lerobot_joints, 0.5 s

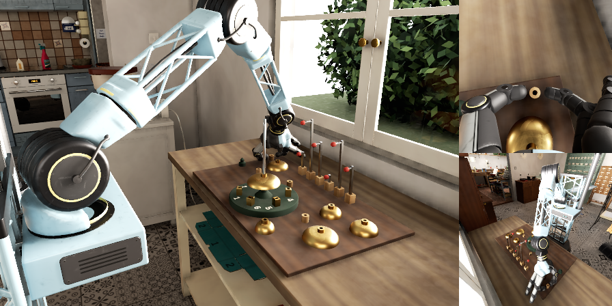R joints -12 52 14 86 38 22 1, 841 416 24, 25 52 -82, 95 -30 10, 31, tips 0 -28 158, 30 124 157, 0 26 160, -30 124 157. Torso joints 422. Base. Camera 41 -703 529, 45 83 -33, 88 -48 -2
{"j1.pos": -11.6, "j2.pos": 52.4, "j3.pos": 14.4, "j4.pos": 85.7, "j5.pos": 38.0, "j6.pos": 21.9, "j7.pos": 0.7, "grip.pos": 20, "thumb_x.pos": 0.0, "thumb_y.pos": -28.0, "thumb_z.pos": 158.1, "index_x.pos": 30.3, "index_y.pos": 124.3, "index_z.pos": 157.0, "middle_x.pos": 0.0, "middle_y.pos": 26.1, "middle_z.pos": 160.1, "ring_x.pos": -30.3, "ring_y.pos": 124.3, "ring_z.pos": 157.0, "t1.pos": 422.0, "forward.pos": 0.0, "left.pos": 0.0, "turn_left.pos": 0.0}

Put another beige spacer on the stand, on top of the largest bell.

{"j1.pos": -11.4, "j2.pos": 52.6, "j3.pos": 14.5, "j4.pos": 85.6, "j5.pos": 38.0, "j6.pos": 21.7, "j7.pos": 0.5, "grip.pos": 13, "thumb_x.pos": 0.0, "thumb_y.pos": -23.0, "thumb_z.pos": 158.1, "index_x.pos": 30.3, "index_y.pos": 124.2, "index_z.pos": 157.0, "middle_x.pos": 0.0, "middle_y.pos": 19.6, "middle_z.pos": 160.0, "ring_x.pos": -30.3, "ring_y.pos": 124.3, "ring_z.pos": 157.0, "t1.pos": 422.0, "forward.pos": -0.1, "left.pos": 0.0, "turn_left.pos": 0.0}
